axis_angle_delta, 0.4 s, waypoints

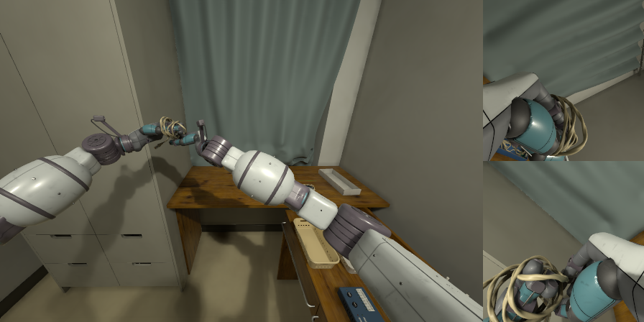R 833 275 583, 19 97 -14, 98 -19 1, 12, tips 22 42 153, 30 74 155, 6 74 154. L 788 242 647, -9 -99 14, -100 9 -1, 0, tips 21 -53 153, 30 -65 156, 6 -57 152. Base. Head 0 23. Camera 179 0 769, 92 0 -39, 0 -100 0

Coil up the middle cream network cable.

right position: 3.2 0.3 1.8; rotation: 0.81 0.17 -0.57 0.5; thumb: 0.0 0.0 0.0; index: 0.0 0.0 0.0
left position: 0.0 0.0 0.0; gripper: 0.0; thumb: 0.4 -2.8 -1.3; index: -0.2 2.5 -1.1; middle: 0.0 0.5 -0.3
base: 0.0 0.0 0.0
head: 0.1 -0.2
